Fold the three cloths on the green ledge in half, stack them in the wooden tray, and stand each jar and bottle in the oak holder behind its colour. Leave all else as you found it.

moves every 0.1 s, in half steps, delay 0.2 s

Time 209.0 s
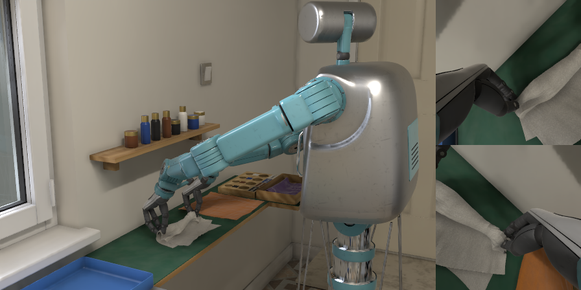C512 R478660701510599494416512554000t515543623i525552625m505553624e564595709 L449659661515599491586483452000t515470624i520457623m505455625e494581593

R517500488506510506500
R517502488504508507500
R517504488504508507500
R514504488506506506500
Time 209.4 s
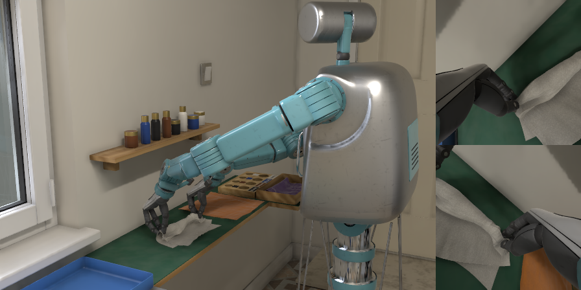C512 R482660699505600497420506559000t515543623i525552625m505553624e568598710 L449659661515599491586483453000t515470624i520457623m505455625e494581593

R511502491504506504500
R510502493503504503500
R507502496
R503502497501502501500
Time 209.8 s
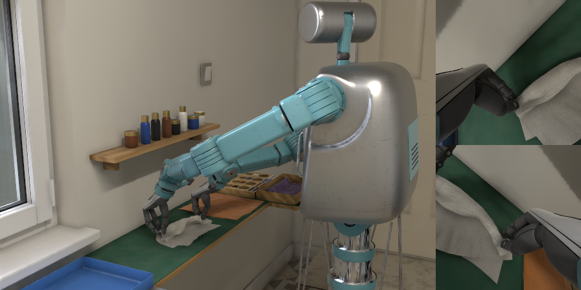C512 R484661697501600500423501563000t515543623i525552625m505553624e571601709 L449659661515599491586483453000t515470624i520457623m505455625e494581593

hold
R501502499500500500500
R500500500
hold
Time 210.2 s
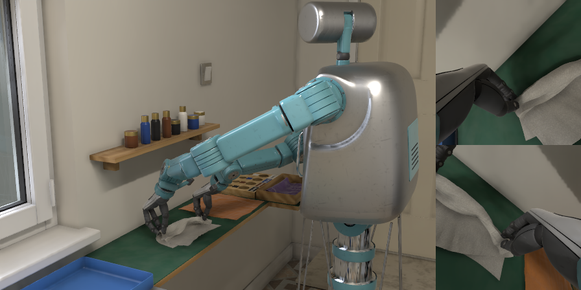C512 R485661696500600500423500564000t515543623i525552625m505553624e571601709 L449659661515599491586483453000t515470624i520457623m505455625e494581593

R500496500
R500490500 L500498500501500501500
R500482500 L501494499
R500476500 L501492499503500503500
R500472500 L501490499504500504500
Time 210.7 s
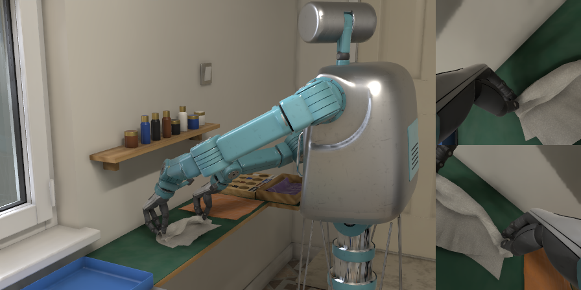C512 R485660696500600500423500564000t515543623i525552625m505553624e571601710 L449659661514599492586484452000t515470624i520457623m505455625e493581592

R499466499 L504488499504498504500
R499464499 L506488497503498506500
R501464499 L507488496503500506500
R507468493 L506486494503500506500
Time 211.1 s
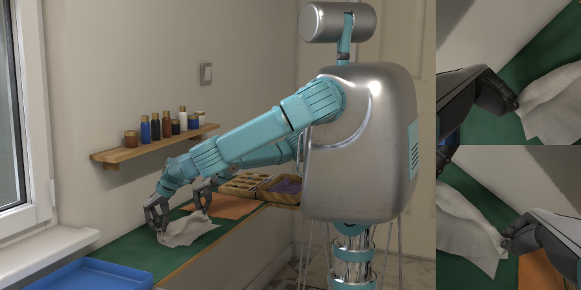C512 R485653696500600500423500564000t515543623i525552625m505553624e571600711 L450657661511599494587487453000t515470624i520457623m505455625e493580588

R513472487499498499500e502496513 L506484497503500506500
R515478487 L506486497503500506500
R514482488500500500500 L507490496503500503500
R513488490 L506492497501500501500
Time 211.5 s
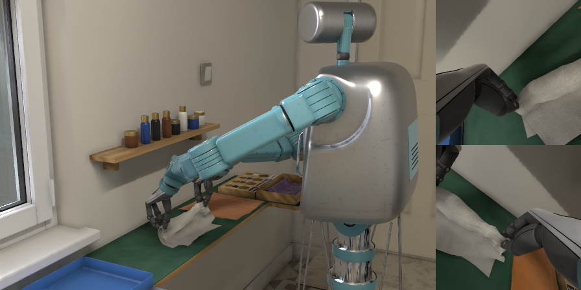C512 R487647694500600500423500563000t515543623i525552625m505553624e571599713 L451654660507600496588492452000t515470624i520457623m505455625e492580584

R508492491 L503494497501500501500
hold
hold
hold
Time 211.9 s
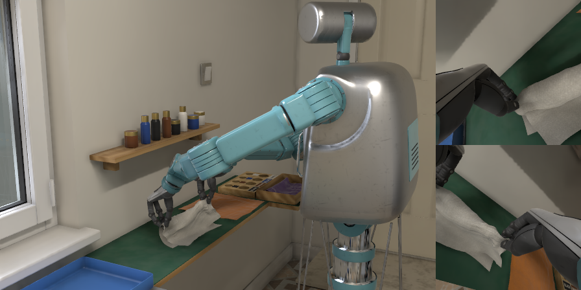C512 R489644692500600500423500564000t515543623i525552625m505553624e572600714 L452652660505600498588494452000t515470624i520457623m505455625e492580582

R503502497 L501500499
R504502493
R506504491 L504500496499500501500
R505506489 L504502496
R508510486 L501504499
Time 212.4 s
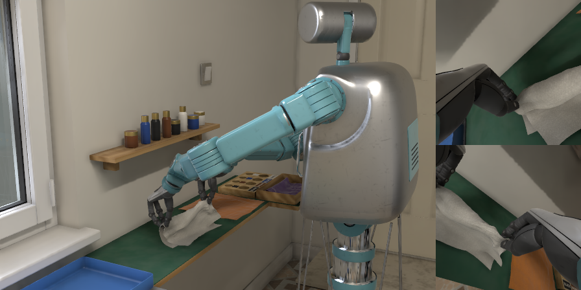C512 R490645691500600500423500563000t515543623i525552625m505553624e572600713 L452652659505600498588494452000t515470624i520457623m505455625e492580582

R507514484 L497508500500500497500
R504522490499502499500 L496510501499500496500
R499528496 L496510504497500494500
R493528502496500496500 L494508506
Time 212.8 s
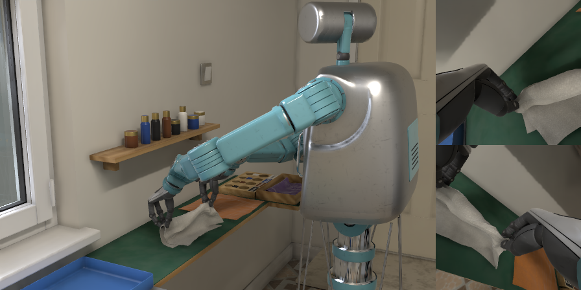C512 R491647688500600500423500564000t515543623i525552625m505553624e573602711 L452653659506600497588494452000t515470624i520457623m505455625e492580582

R489524509494500494500 L494506503497500497500
R482518516494500494500 L494508503497500497500
R479514519494500494500 L494508506497500494500
R479512522494500494500 L494508506
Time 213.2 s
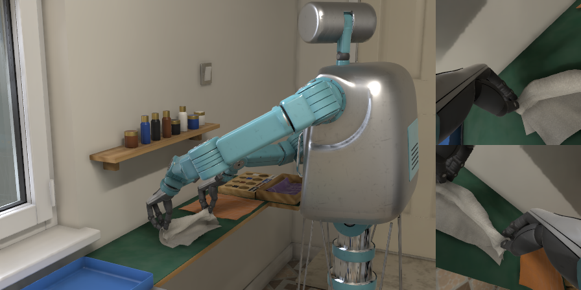C512 R489653689504600497423505564000t515543623i525552625m505553624e572601710 L451655660509600495587490453000t515470624i520457623m505455625e492581585

R479514522494500494500 L493508504499500496500
R480516520496500496500 L494512503499500496500
R485520516499500496500 L493512504499500496500
R487520513499500496500 L493512504497500497500
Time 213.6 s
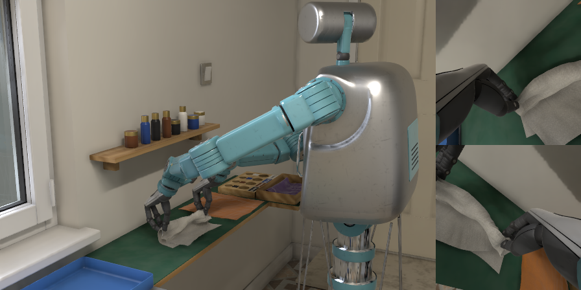C512 R485656693508599493424511564000t515543623i525552625m505553624e568599709 L450657661512599493587486453000t515470624i520457623m505455625e493581589

R489520509 L496508504
R492518509 L496506501499500499500
R494514506499500499500 L497506503
R494510503 L497506503
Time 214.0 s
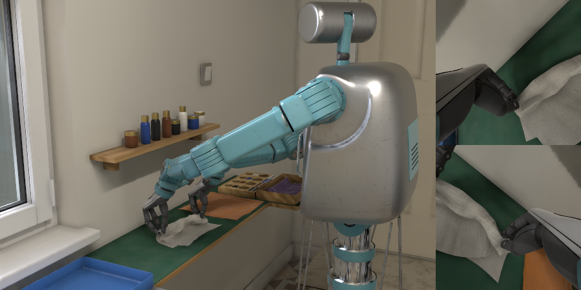C512 R483660696511599492424514563000t515543623i525552625m505553624e566597707 L449659661514599492587484453000t515470624i520457623m505455625e494581592

R497508503
R499504501 L499502499499500499500
R500502500
hold
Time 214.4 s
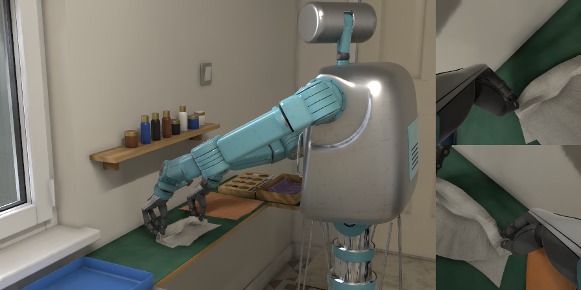C512 R482662697511599491424514563000t515543623i525552625m505553624e565597706 L449660662515599492587483453000t515470624i520457623m505455625e494582594

hold
R497496503500498500500
R494492506500496500500
R489486511499494499500
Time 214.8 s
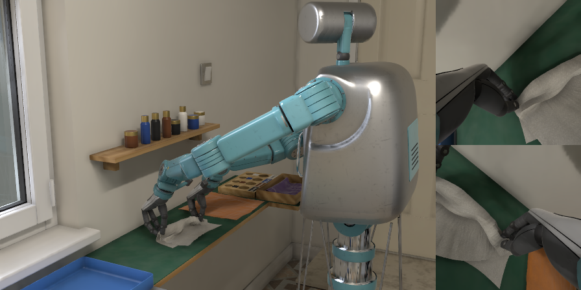C512 R481662697511599491423514563000t515543623i525552625m505553624e565597706 L448660661515598491586483453000t515470624i520457623m505455625e494581594

R486484514497492497500
R482486516497488497500
R479490519497486497500
R479498519497486494500e473466499
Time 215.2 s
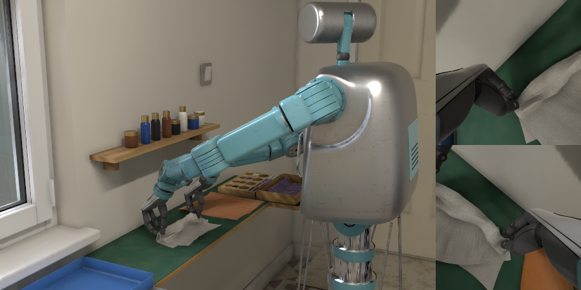C512 R479659699513599490420516558000t515543623i525552625m505553624e562594707 L448660662515598491586483453000t515470624i520457623m505455625e494581594

R479504519496488493500e469462492
R480508514496490493500e470464482
R486510512496492496500e471470478
R489510509497494497500e474472475
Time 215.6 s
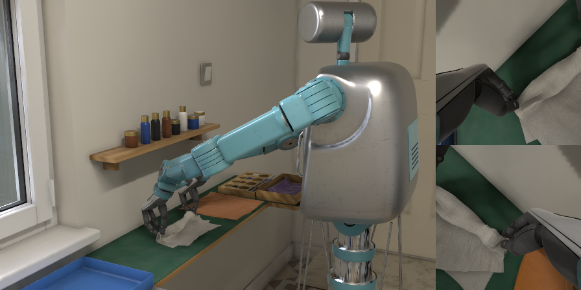C512 R475660703519598489416522550000t515544623i525552625m505553624e556587705 L449660662515598491586483453000t515470624i520457623m505455625e494581594

R493508507499496499500e478476473 L501500501
R496506504e488486483
R499502501e496496496
hold
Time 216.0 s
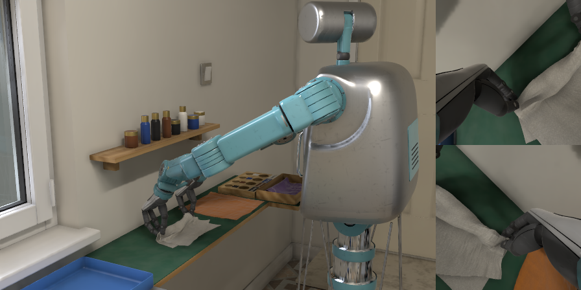C512 R473661705521597488415524546000t515544623i525552625m505553624e552582700 L448660662515598491586483453000t515470624i520457623m505455625e494581594

hold
hold
Rt503519491i494486493m500494497
Rt501504497i495496497m500503499
Rt501487501i498511500m500512501
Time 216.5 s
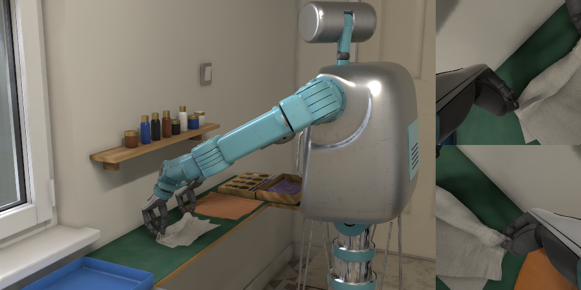C512 R473661705521597488415524547000t515544623i524552625m504553624e552582700 L449660662515598491586483453000t515470624i520457623m505455625e494581594

Rt501481502i500517501m500513501
Rt502478503i500517500m500516502
Rt500487502
Rt500495500i500502499m500504500
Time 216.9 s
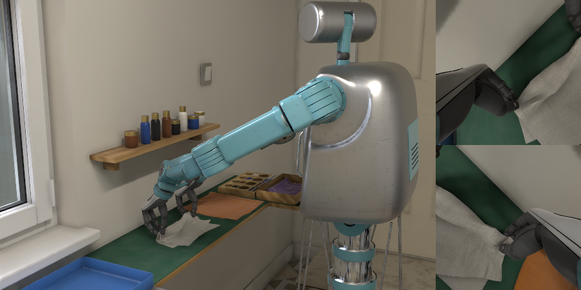C512 R473661705521597488415524547023t515528624i521567626m504566625e552582700 L449660662515598491586483453000t515470624i520457623m505455625e494581594

Rt500501500i500499500
hold
Rt500501500
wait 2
R496498501503500503500
R490494504504500507500
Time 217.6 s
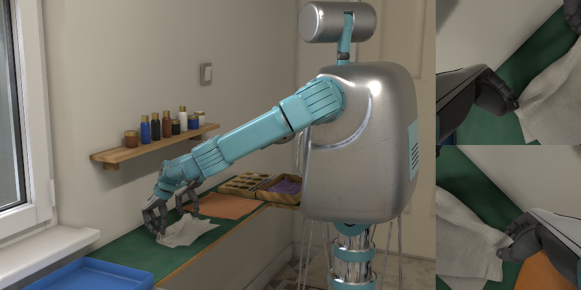C512 R473661705521597488415524547030t515524625i521570625m504570625e552582700 L449660662515598491586483453000t515470624i520457623m505455625e494581594

R487492510507500510500
R486488512509500514500
R493478510510500518500e529518556
R503470506513498521500
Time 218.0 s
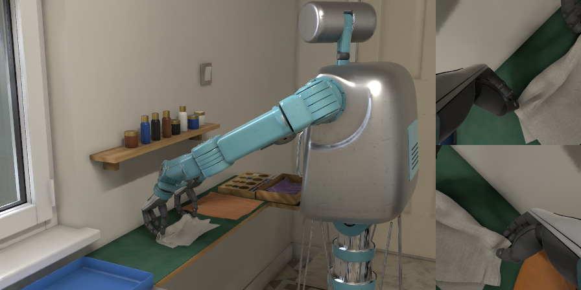C512 R471660706515599492414517547030t515524625i521570625m504570625e554584703 L449660662515598491586483453000t515470624i520457623m505455625e494581594

R513464504512498522500
R517462503513500524500
R524472498513500524500
R531490491512500522500
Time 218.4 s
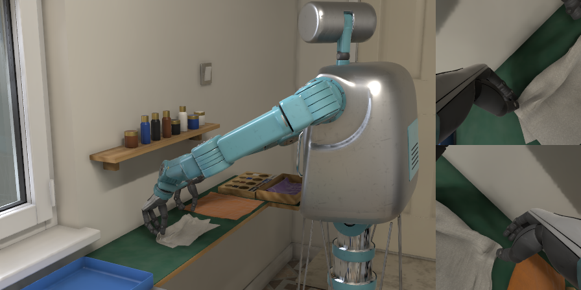C512 R471653708499600501412499547030t515524625i521570625m504570625e563588717 L449660662515598491586483453000t515470624i520457623m505455625e494581594

R535502490510500521500
R538504490509500517500
R534506491507500513500
R525506491506500508500
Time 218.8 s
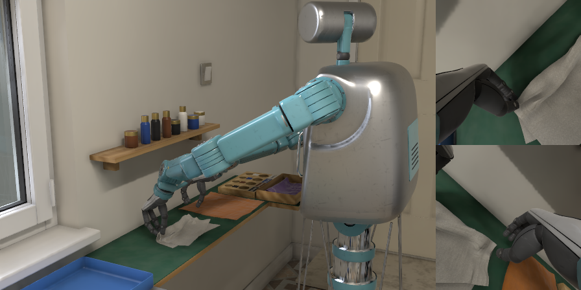C512 R477651707483598510414480547030t515524625i521570625m504570625e573594723 L449660662515598491586483453000t515470624i520457623m505455625e494581594

R514504494
hold
hold
R501508501
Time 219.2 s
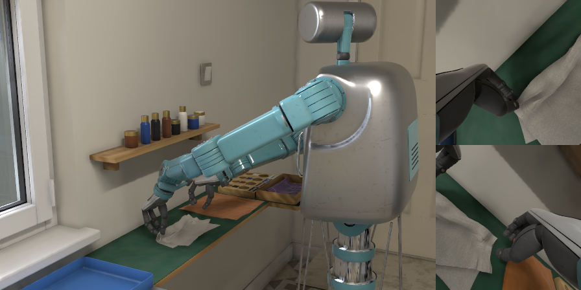C512 R482652706478597513415474546030t515524625i521570625m504570625e576596724 L449660662515598491586483453000t515470624i520457623m505455625e494581594

R503514503499500501500
R506524503
R507530504
R504534501
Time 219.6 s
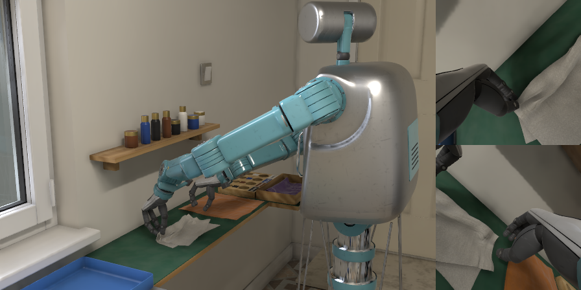C512 R482655706477597512415474546030t515524625i521570625m504570625e577597723 L449660662515598491586483453000t515470624i520457623m505455625e494581594

R501534501
R500528500
R500520500
R500510500
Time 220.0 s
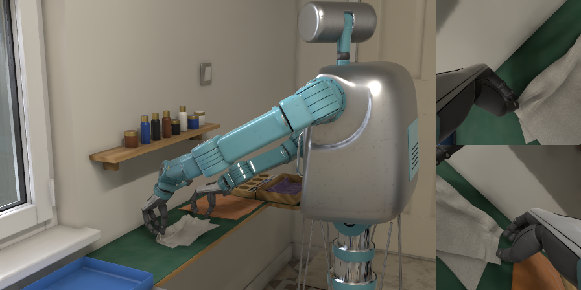C512 R483662706477597512415474546030t515524625i521570625m504570625e577600721 L449660662515598491586483453000t515470624i520457623m505455625e494581594

hold
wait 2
R500502500
hold
R501502499
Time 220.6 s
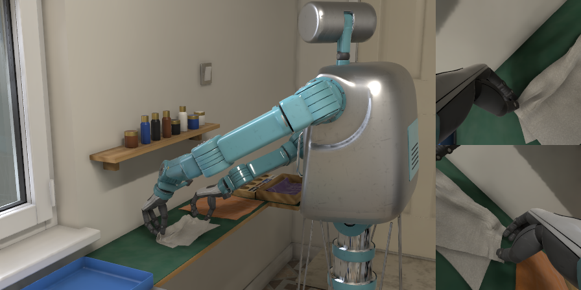C512 R483663706477597512415474546030t515524625i521570625m504570625e577600720 L449660662515598491586483453000t515470624i520457623m505455625e494581594

R500502500
R500504500
hold
R500502500
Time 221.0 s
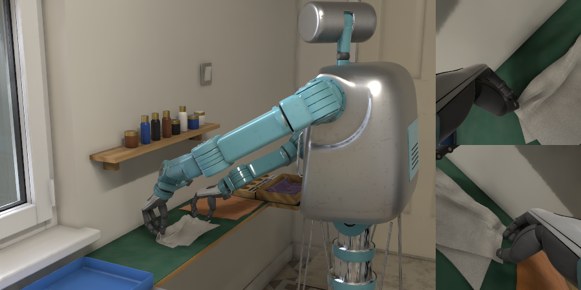C512 R483664706477597512415474546030t515524624i521570625m504570625e577600720 L449660662515598491586483453000t515470624i520457623m505455625e494581594

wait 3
R501502499
R504502499
R504502499t500499500
R504502496
R506502494t500497500
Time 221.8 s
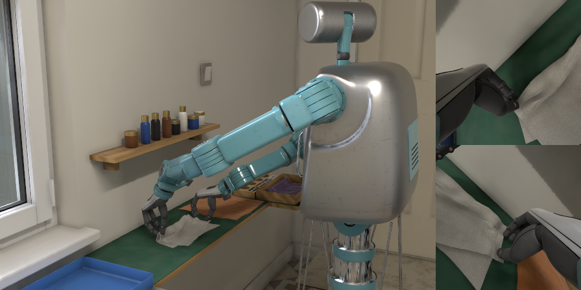C512 R483664706477597512415474546029t515526624i521570625m504570625e578600720 L449660662515598491586483453000t515470624i520457623m505455625e494581594

R508502491
R508502491t500496501
R508502491t500495501
R510502490
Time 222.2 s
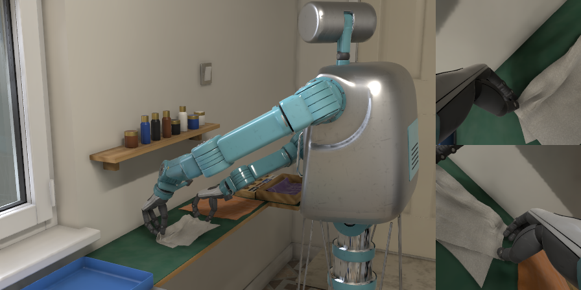C512 R485664705477597512415474546028t515526624i521570625m504570625e579601720 L449660662515598491586483453000t515470624i520457623m505455625e494581594

R510502490t501495501
R510504490t501494501
R510504490
R510502490
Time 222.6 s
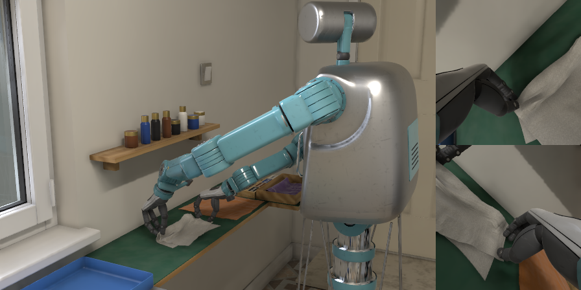C512 R486664703477597512415474546028t515526624i521570625m504570625e580602720 L449660662515598491586483453000t515470624i520457623m505455625e494581594

R510502490t501493501
R510504490t501493501
R510504490t501493501
R508504489
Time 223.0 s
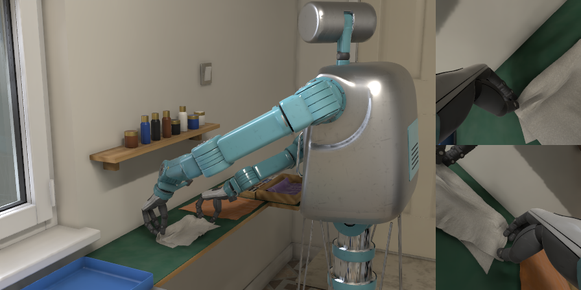C512 R488664701477597512415474546029t515526624i521570625m504570625e581603720 L449660662515598491586483453000t515470624i520457623m505455625e494581594

R508504489
R510502487t501492501
R510502487
R508504489
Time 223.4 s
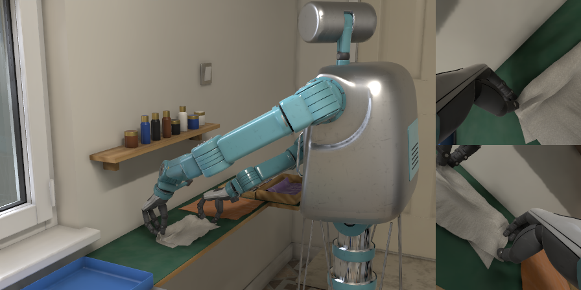C512 R490664699477597512415474546029t515525624i521570625m504570625e582603719 L449660662515598491586483453000t515470624i520457623m505455625e494581594

R508504489
R508504489
R507504490
R507502493
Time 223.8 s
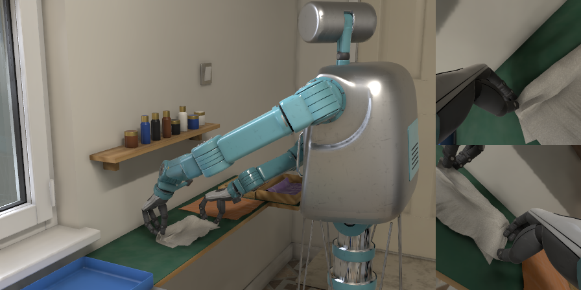C512 R491664697477597513415474546031t515524624i521570625m504570625e583604719 L449660662515598491586483453000t515470624i520457623m505455625e494581594

R506502494
R504504496
Rt501495501
hold
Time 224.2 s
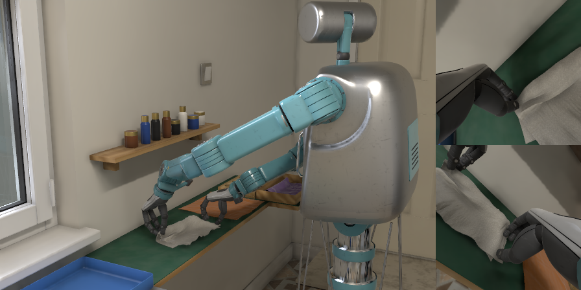C512 R492663696477597512415474546032t515523624i521570625m504570625e583604719 L449660662515598491586483453000t515470624i520457623m505455625e494581594

Rt501495501
Rt501495501
hold
R500500497t501495501
R499492499499500499500
R497482500496502496500t501496501
R492472503494504494500t501500500
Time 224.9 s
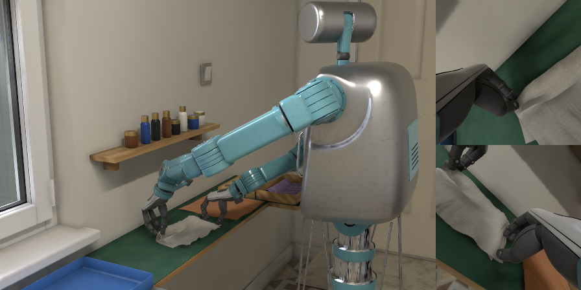C512 R493663696478597512415475546034t516521625i521570625m504570625e583604719 L449660662515598491586483453000t515470624i520457623m505455625e494581594

R485470504494506492500t499504499
R476476507494508489500
R466482512493510487500t499504499
R456490516493512487500
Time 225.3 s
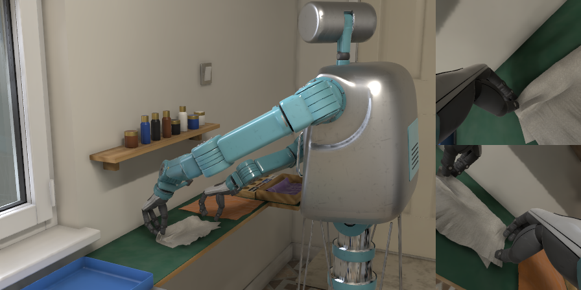C512 R490657697484598509416482551032t515522625i521570625m504570625e580602719 L449660662515598491586483453000t515470624i520457623m505455625e494581594

R452494520493512487500
R451496522491512489500
R452502520491510489500
R456516516493508490500
